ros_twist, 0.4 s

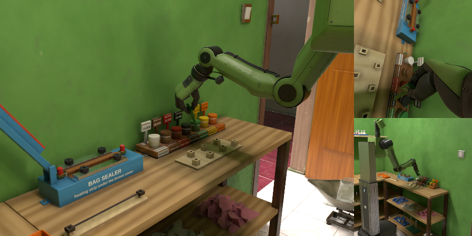R 587 -195 965, 16 -52 -84, 69 67 -28, 4, tips 15 36 124, 23 54 126, 7 56 125, -10 43 56. Base. Camera -66 843 1320, 54 -79 -30, -82 -57 1

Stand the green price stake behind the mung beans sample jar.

twist: {linear: {x: 0.037, y: -0.076, z: 0.031}, angular: {x: 0.25, y: -0.38, z: -0.57}}
gripper: {position: 0.000}
thumb: {thumb_x: 0.000, thumb_y: 0.000, thumb_z: 0.000}
index: {index_x: 0.000, index_y: 0.000, index_z: 0.000}
middle: {middle_x: 0.000, middle_y: 0.000, middle_z: 0.000}
ring: {ring_x: 0.000, ring_y: 0.000, ring_z: 0.000}
cmd_vel: {linear: {x: 0.000, y: 0.000}, angular: {z: 0.000}}
